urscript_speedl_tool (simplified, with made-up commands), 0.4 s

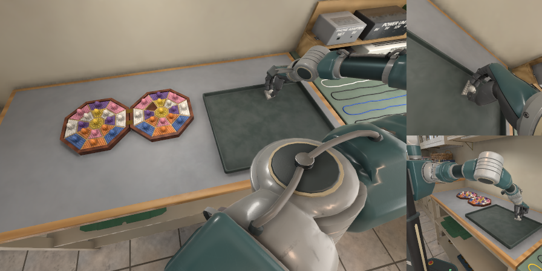R 268 509 536, 0 100 1, -17 -1 99, 21, tips 15 29 125, 23 66 125, 6 64 125, -10 40 66, -22 40 59. Base. Head -46 57. Camera 1343, 0 84 54, 100 0 0

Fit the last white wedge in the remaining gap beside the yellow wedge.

speedl(in_tool([0.001, 0.001, 0.004, 0.00, 0.00, 0.00]), a=5)
rq_move(235)
set_thumb([-0.002, 0.015, 0.000])
set_index([0.000, -0.015, 0.000])
set_middle([0.000, -0.015, 0.000])
set_ring([0.000, 0.000, 0.000])
set_little([0.000, 0.000, 0.000])
set_base([0.000, 0.000, 0.000])
set_head([0.00, 0.00])
